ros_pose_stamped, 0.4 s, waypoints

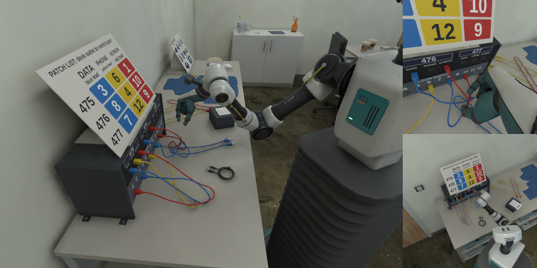R 493 -388 214, 34 19 -92, 34 -94 -7, 14, tips 14 27 124, 15 67 126, 6 44 74, -10 41 66, -22 39 59. Base. Camera 686 339 683, -29 -76 -58, -94 35 0
pose: {position: {x: 0.4931, y: -0.3877, z: 0.2141}, orientation: {x: -0.967, y: -0.161, z: -0.188, w: 0.066}}
gripper: {position: 0.0139}
thumb: {thumb_x: 0.0144, thumb_y: 0.0266, thumb_z: 0.1244}
index: {index_x: 0.0148, index_y: 0.0673, index_z: 0.1256}
middle: {middle_x: 0.0063, middle_y: 0.0437, middle_z: 0.0744}
ring: {ring_x: -0.0102, ring_y: 0.0406, ring_z: 0.0659}
little: {little_x: -0.0218, little_y: 0.0391, little_z: 0.0592}
base: {forward: 0.0000, left: 0.0000, turn_left: 0.000}

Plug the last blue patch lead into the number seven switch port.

pose: {position: {x: 0.4650, y: -0.3705, z: 0.1968}, orientation: {x: -0.906, y: -0.385, z: -0.122, w: 0.125}}
gripper: {position: 0.0135}
thumb: {thumb_x: 0.0139, thumb_y: 0.0262, thumb_z: 0.1242}
index: {index_x: 0.0147, index_y: 0.0670, index_z: 0.1256}
middle: {middle_x: 0.0062, middle_y: 0.0434, middle_z: 0.0743}
ring: {ring_x: -0.0102, ring_y: 0.0407, ring_z: 0.0661}
little: {little_x: -0.0215, little_y: 0.0390, little_z: 0.0592}
base: {forward: 0.0001, left: -0.0001, turn_left: 0.000}
